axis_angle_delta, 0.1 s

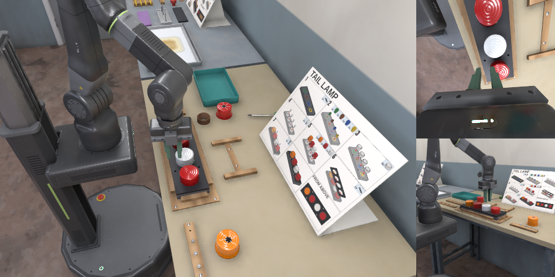R 295 -270 116, 0 0 -100, 99 -17 0, 20. Base. Camera 236 -892 760, 18 70 -69, 97 -25 0

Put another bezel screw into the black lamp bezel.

position: 0.0 -5.0 -0.1; rotation: 0.01 0.00 1.00 9.5
base: 0.0 0.0 0.0
